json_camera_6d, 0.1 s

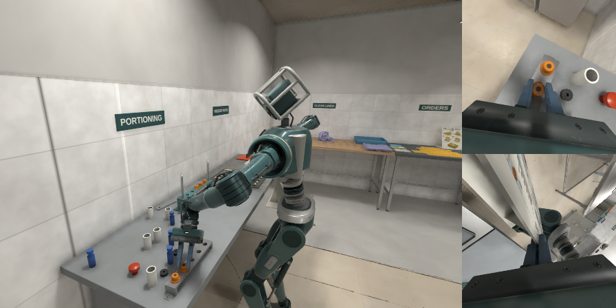R 346 71 1530, 12 84 -53, 80 -39 -45, 2. L -171 396 784, -9 93 -35, -99 -4 14, 23. Base. Camera 638, 1 -97 -25
{"right": {"position": [0.346, 0.071, 1.530], "rotation": [0.582, 0.368, 0.725, 0.804, -0.395, -0.445], "gripper": 0.002}, "left": {"position": [-0.171, 0.396, 0.784], "rotation": [-0.115, -0.354, -0.928, -0.989, -0.042, 0.139], "gripper": 0.023}, "base": [0.000, 0.000, 0.000]}

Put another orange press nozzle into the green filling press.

{"right": {"position": [0.346, 0.071, 1.530], "rotation": [0.584, 0.367, 0.724, 0.802, -0.397, -0.445], "gripper": 0.000}, "left": {"position": [-0.171, 0.393, 0.783], "rotation": [-0.116, -0.353, -0.929, -0.989, -0.042, 0.139], "gripper": 0.018}, "base": [0.000, 0.000, 0.000]}
